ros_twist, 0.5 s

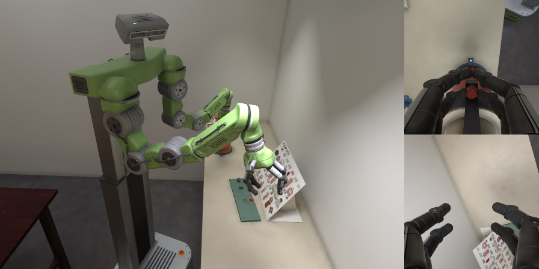R 639 -223 527, 40 -2 -91, -91 7 -41, 64, tips 19 -40 146, 18 40 146, -18 40 146, -18 -40 146. L 241 624 234, -1 1 -100, -95 -31 1, 0, tips 18 7 146, 18 -7 146, -18 -14 147, -18 15 146. Base. Camera 664 -906 1086, -31 81 -49, 93 37 2

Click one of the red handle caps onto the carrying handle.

right_twist: {linear: {x: 0.000, y: 0.000, z: 0.000}, angular: {x: 0.00, y: 0.00, z: 0.00}}
right_gripper: {position: 0.064}
right_thumb: {thumb_x: 0.000, thumb_y: 0.000, thumb_z: 0.000}
right_index: {index_x: 0.000, index_y: 0.000, index_z: 0.000}
right_middle: {middle_x: 0.000, middle_y: 0.000, middle_z: 0.000}
right_ring: {ring_x: 0.000, ring_y: 0.000, ring_z: 0.000}
left_twist: {linear: {x: 0.000, y: 0.000, z: 0.000}, angular: {x: 0.00, y: 0.00, z: 0.00}}
left_gripper: {position: 0.013}
left_thumb: {thumb_x: 0.000, thumb_y: 0.027, thumb_z: 0.003}
left_index: {index_x: 0.000, index_y: -0.028, index_z: 0.004}
left_middle: {middle_x: 0.000, middle_y: -0.020, middle_z: 0.004}
left_ring: {ring_x: 0.000, ring_y: 0.018, ring_z: 0.004}
cmd_vel: {linear: {x: 0.000, y: 0.000}, angular: {z: 0.000}}
